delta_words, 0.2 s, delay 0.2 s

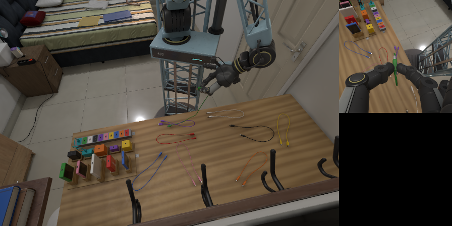R 140 564 552, -61 77 18, 26 -2 97, 1, tips 0 -14 174, 30 125 157, 0 11 178, -30 114 166. Camera 1016, -3 81 58, 100 4 0

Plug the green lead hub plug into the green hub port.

R right 36 up 106 near 10 cw 16 tipleft 1 close 1t500529483i500501499m500453467r500504496
